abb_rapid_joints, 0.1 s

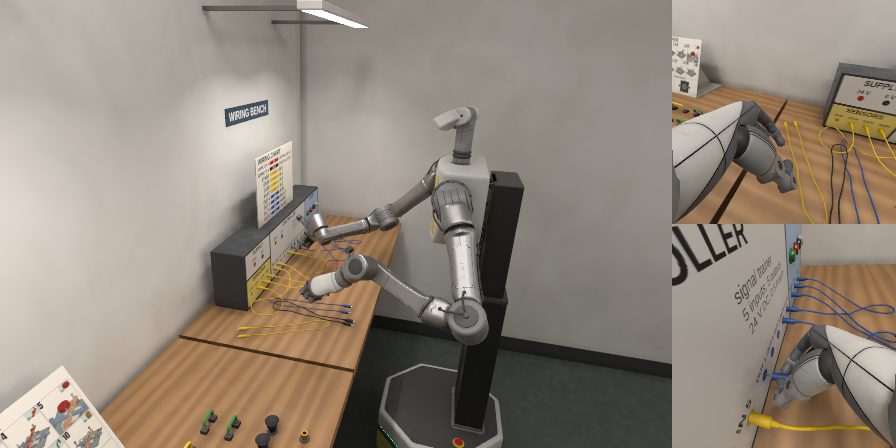R joints 40 17 -46 72 1 -90 154, 759 -188 53, 58 15 -80, -4 -97 -22, 0, tips 18 39 122, 19 62 124, 7 49 68, -11 47 61. L joints -19 53 -1 136 25 -56 85, 483 397 183, 35 -49 -80, -82 -58 0, 13, tips 16 -31 122, 18 -71 123, 6 -47 80, -11 -43 71. Torso joints 804. Base. Camera 106 1569 932, 24 -90 -37, -96 -26 2
T_ROB_R: MoveAbsJ [39.9,17.1,-46.2,72.0,0.5,-89.9,154.0], vmax, fine, tool0;
T_ROB_R: g_MoveTo 0.0;
T_ROB_R: Set_thumb [17.8,39.3,122.1];
T_ROB_R: Set_index [18.8,62.2,123.7];
T_ROB_R: Set_middle [7.1,48.6,68.3];
T_ROB_R: Set_ring [-11.0,46.7,60.7];
T_ROB_L: MoveAbsJ [-18.6,53.2,-1.4,136.4,25.0,-56.3,85.5], vmax, fine, tool0;
T_ROB_L: g_MoveTo 12.6;
T_ROB_L: Set_thumb [16.4,-30.5,122.5];
T_ROB_L: Set_index [17.9,-71.4,123.4];
T_ROB_L: Set_middle [6.4,-47.2,80.0];
T_ROB_L: Set_ring [-11.1,-43.5,71.3];
Set_torso [804.3];
Set_base [0.0,0.0,0.0];

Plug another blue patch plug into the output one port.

T_ROB_R: MoveAbsJ [39.9,17.1,-46.1,71.6,0.5,-89.4,154.1], vmax, fine, tool0;
T_ROB_R: Set_thumb [18.9,43.6,120.8];
T_ROB_R: Set_index [19.7,56.9,121.1];
T_ROB_R: Set_middle [7.1,48.4,67.8];
T_ROB_R: Set_ring [-11.7,46.7,60.4];
T_ROB_L: g_MoveTo 11.9;
T_ROB_L: Set_thumb [16.3,-30.2,122.0];
T_ROB_L: Set_index [18.0,-70.5,123.4];
T_ROB_L: Set_middle [6.3,-47.5,80.3];
T_ROB_L: Set_ring [-11.1,-43.5,71.4];
